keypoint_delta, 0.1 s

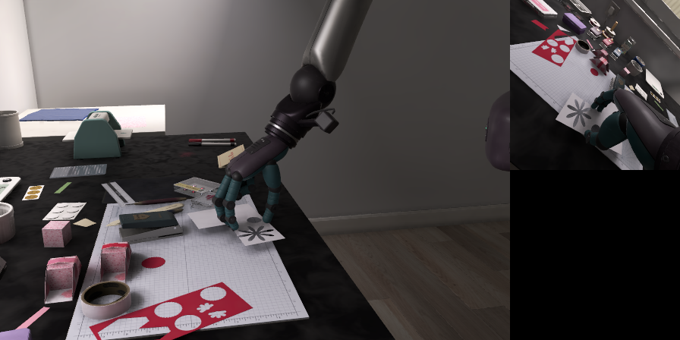R -5 315 742, 0 100 -3, -93 -1 -36, 47, tips 14 21 124, 24 82 125, 6 84 125, -10 42 56, -22 41 51. Camera 344, 0 30 95, 100 0 0

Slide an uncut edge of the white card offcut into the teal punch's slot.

R498502503485500494513500505t501508499i499494500m500498500r500502499l500501500
